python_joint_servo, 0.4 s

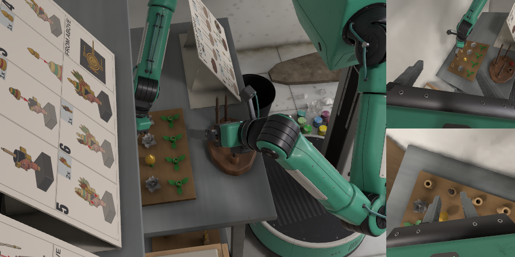R joints 82 10 -119 69 65 -40 -121, 735 -1 152, 45 16 -88, 35 -94 0, 40. L joints 26 45 10 121 -91 90 -49, 533 309 522, 48 -69 -55, -87 -25 -43, 110. Torso joints 782. Camera 728 1007 1467, -13 -60 -79, -96 27 -5
right.servo_j([1.429, 0.177, -2.070, 1.207, 1.127, -0.699, -2.115])
right.gripper.move(0.040)
left.servo_j([0.462, 0.786, 0.169, 2.118, -1.589, 1.564, -0.851])
left.gripper.move(0.110)
torso.move(0.782)

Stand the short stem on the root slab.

right.servo_j([1.408, 0.160, -2.070, 1.164, 1.132, -0.686, -2.134])
right.gripper.move(0.035)
left.servo_j([0.462, 0.786, 0.168, 2.116, -1.589, 1.564, -0.853])
